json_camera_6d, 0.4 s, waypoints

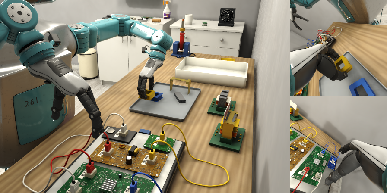R -143 52 549, 0 90 43, 87 21 -45, 96, tips 15 -12 123, 21 106 124, 4 106 125. L 8 -17 1086, 1 91 42, 48 -38 79, 49, tips 15 -15 124, 21 -79 125, 4 -79 125. Base. Camera 516, 0 -90 -43
{"right": {"position": [-0.143, 0.052, 0.549], "rotation": [0.494, -0.374, 0.785, 0.870, 0.209, -0.447], "gripper": 0.096, "thumb": [0.015, -0.012, 0.123], "index": [0.021, 0.106, 0.124], "middle": [0.004, 0.106, 0.125]}, "left": {"position": [0.008, -0.017, 1.086], "rotation": [-0.879, -0.196, 0.434, 0.477, -0.377, 0.794], "gripper": 0.049, "thumb": [0.015, -0.015, 0.124], "index": [0.021, -0.079, 0.125], "middle": [0.004, -0.079, 0.125]}, "base": [0.000, 0.000, 0.000]}

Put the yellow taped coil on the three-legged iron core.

{"right": {"position": [-0.143, 0.052, 0.549], "rotation": [0.494, -0.374, 0.785, 0.870, 0.209, -0.447], "gripper": 0.096, "thumb": [0.015, -0.012, 0.123], "index": [0.021, 0.106, 0.124], "middle": [0.004, 0.106, 0.125]}, "left": {"position": [0.047, -0.053, 1.068], "rotation": [-0.960, -0.116, 0.255, 0.280, -0.412, 0.867], "gripper": 0.034, "thumb": [0.016, -0.035, 0.121], "index": [0.021, -0.065, 0.123], "middle": [0.004, -0.072, 0.124]}, "base": [0.000, 0.000, 0.000]}
